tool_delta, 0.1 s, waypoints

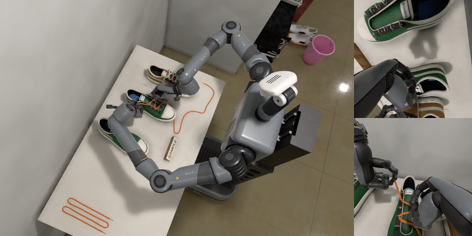R 43 1325 579, -32 89 -34, -76 -3 65, 0, tips 17 40 107, 24 51 108, 6 44 67, -13 42 60. L -64 1320 559, 19 41 89, -20 -87 45, 0, tips 17 -40 108, 24 -50 109, 6 -44 66, -13 -41 58. Base. Camera 1452, 10 93 34, 99 -11 0

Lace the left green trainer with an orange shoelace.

R500500500500500500500t501502499i500499499m500500501r500500501 L491527501483479545500t501494497i500506496m500499498r500499499 B500500500
